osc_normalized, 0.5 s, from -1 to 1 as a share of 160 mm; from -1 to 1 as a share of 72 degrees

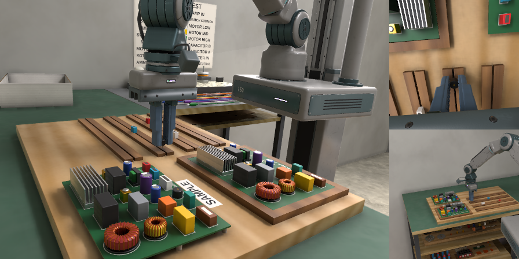R 593 292 51, 0 0 -100, 99 14 0, 12. Camera 784 785 216, -45 -86 -26, -89 45 6

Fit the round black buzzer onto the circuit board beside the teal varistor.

[-0.312, 0.313, 0.211, 0.000, 0.000, 0.000, 0.99]
